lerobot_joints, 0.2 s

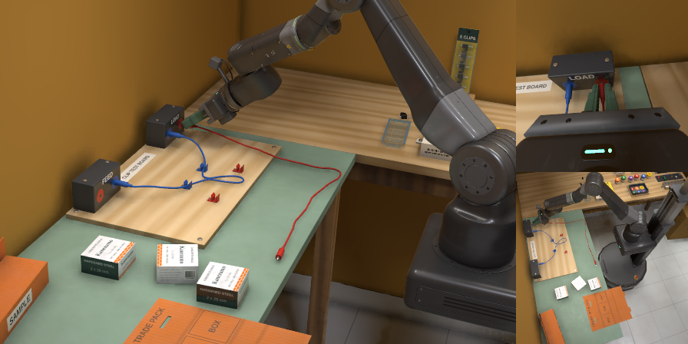R joints 21 58 63 62 20 105, 775 -242 852, 79 1 -62, 1 -100 0, 10. Torso joints 414. Base. Camera 19 1468 1662, 29 -85 -45, -94 -34 5
{"j1.pos": 21.4, "j2.pos": 57.7, "j3.pos": 63.0, "j4.pos": 62.2, "j5.pos": 19.7, "j6.pos": 105.1, "grip.pos": 9, "t1.pos": 413.5, "forward.pos": 0.0, "left.pos": 0.0, "turn_left.pos": 0.0}

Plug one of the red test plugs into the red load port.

{"j1.pos": 20.9, "j2.pos": 58.6, "j3.pos": 60.8, "j4.pos": 61.5, "j5.pos": 19.6, "j6.pos": 106.4, "grip.pos": 0, "t1.pos": 413.6, "forward.pos": 0.0, "left.pos": 0.0, "turn_left.pos": 0.0}
